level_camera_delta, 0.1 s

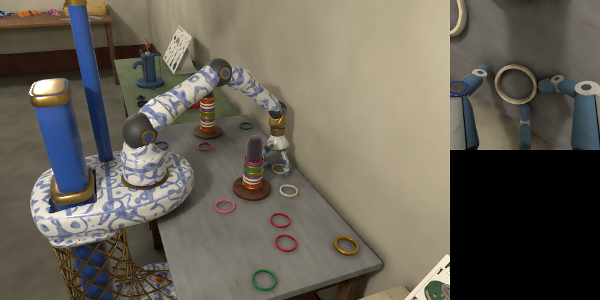R 239 833 1235, 7 98 -16, -40 17 90, 73, tips 0 -70 147, 28 16 132, -28 16 133. Base. Camera 837, 1 52 85, 100 -2 0

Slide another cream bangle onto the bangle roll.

R500500500500500500496t500510501i500500500m499500500
